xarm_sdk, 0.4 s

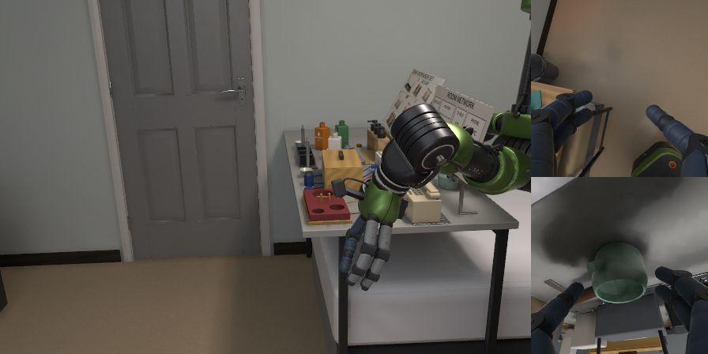R 459 -538 62, 46 16 -88, -32 95 0, 83, tips 0 -51 146, 12 49 147, -12 49 147. L 259 643 258, 17 43 -88, 68 -71 -22, 62, tips 0 40 145, 12 -39 147, -12 -39 147. Base. Camera -74 1301 654, 57 -76 -31, -81 -59 -4
right.set_servo_cartesian([458.7, -537.8, 62.3, -180.0, 28.8, -161.0])
right.set_gripper_position(556)
right.move_thumb(0.0, -50.7, 145.9)
right.move_index(11.5, 48.9, 146.9)
right.move_middle(-11.5, 48.9, 146.9)
left.set_servo_cartesian([258.9, 643.0, 257.6, -166.3, -24.4, 38.0])
left.set_gripper_position(419)
left.move_thumb(0.0, 40.0, 145.5)
left.move_index(11.5, -39.2, 146.9)
left.move_middle(-11.5, -39.2, 146.9)
base.move(0.0, 0.0, 0.0)

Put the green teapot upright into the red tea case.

right.set_servo_cartesian([468.3, -534.7, 42.8, -180.1, 29.2, -161.1])
right.set_gripper_position(559)
right.move_thumb(0.0, -50.7, 146.1)
right.move_index(11.5, 49.5, 147.0)
right.move_middle(-11.5, 49.5, 147.0)
left.set_servo_cartesian([258.7, 643.0, 257.5, -166.3, -24.4, 38.0])
left.move_thumb(0.0, 39.8, 145.1)
left.move_index(11.5, -39.1, 147.5)
left.move_middle(-11.5, -39.1, 147.5)
base.move(0.0, -0.1, 0.0)
